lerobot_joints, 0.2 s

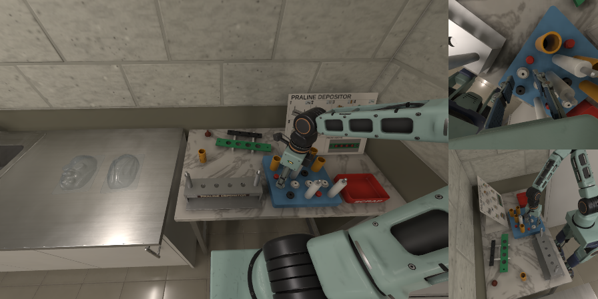R joints 87 43 83 132 -54 56 -20, 349 -116 88, 0 0 -100, 78 -63 0, 50. Torso joints 411. Base. Camera -1 132 647, 68 -2 -74, -3 -100 0
{"j1.pos": 87.1, "j2.pos": 42.8, "j3.pos": 82.5, "j4.pos": 132.4, "j5.pos": -54.4, "j6.pos": 56.1, "j7.pos": -20.2, "grip.pos": 36, "t1.pos": 411.3, "forward.pos": 0.0, "left.pos": 0.0, "turn_left.pos": 0.0}

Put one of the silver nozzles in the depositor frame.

{"j1.pos": 84.4, "j2.pos": 43.5, "j3.pos": 78.6, "j4.pos": 133.1, "j5.pos": -57.2, "j6.pos": 53.5, "j7.pos": -18.3, "grip.pos": 36, "t1.pos": 411.2, "forward.pos": 0.0, "left.pos": 0.0, "turn_left.pos": 0.0}
